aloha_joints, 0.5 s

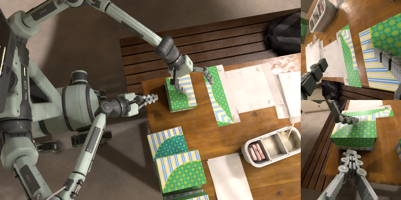R joints -45 136 44 130 -135 46 -61, 589 -115 90, 77 22 -60, 0 -94 -34, 0. L joints 118 3 -131 62 -42 29 -60, 775 -115 116, 51 -50 -70, -81 0 -59, 115. Torso joints 203. Camera 534 -348 969, 4 25 -97, 98 -19 0
[2.061, 0.053, -2.282, 1.080, -0.726, 0.498, -1.056, 1.00, -0.787, 2.378, 0.774, 2.273, -2.358, 0.798, -1.065, 0.00, 0.203]

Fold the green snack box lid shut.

[2.083, 0.046, -2.261, 1.075, -0.710, 0.546, -1.042, 0.67, -0.787, 2.378, 0.774, 2.273, -2.358, 0.798, -1.065, 0.00, 0.203]
